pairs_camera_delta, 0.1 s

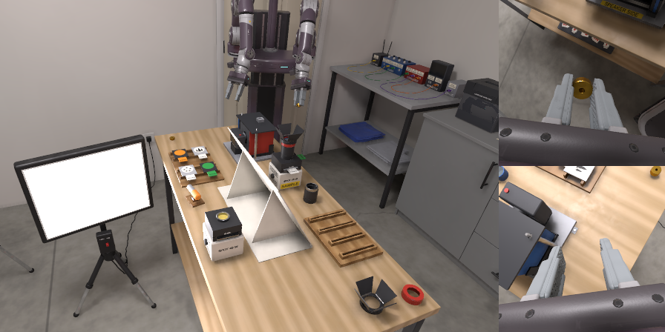R -83 -337 1683, -31 95 0, -87 -29 40, 46. L 247 -310 1700, -11 99 -6, -63 -3 77, 24. Base. Camera 810, 4 -85 -53

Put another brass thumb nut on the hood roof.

R: position x=-2 y=+1 z=+0 rotation rx=+0.0 ry=+0.0 rz=+0.0 | L: position x=-2 y=+0 z=-1 rotation rx=+0.0 ry=+0.0 rz=-0.1 grip=-24 | base forward=+11 left=-48 turn_left=+3.2
